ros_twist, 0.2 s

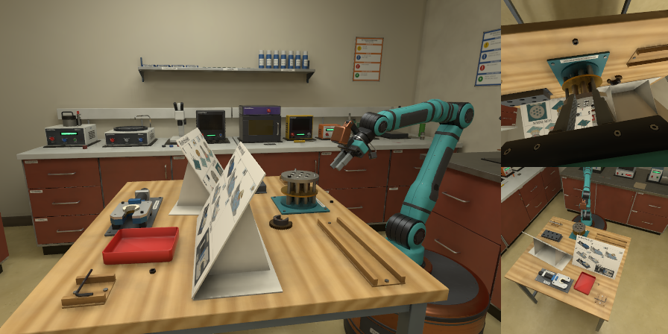R 428 243 996, 63 34 -70, -46 89 2, 27. Base. Camera 587 1414 1262, 15 -96 -23, -99 -15 0

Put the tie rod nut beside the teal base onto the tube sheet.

twist: {linear: {x: 0.003, y: 0.005, z: -0.204}, angular: {x: 0.00, y: 0.00, z: 0.00}}
gripper: {position: 0.027}
cmd_vel: {linear: {x: 0.000, y: 0.000}, angular: {z: 0.00}}
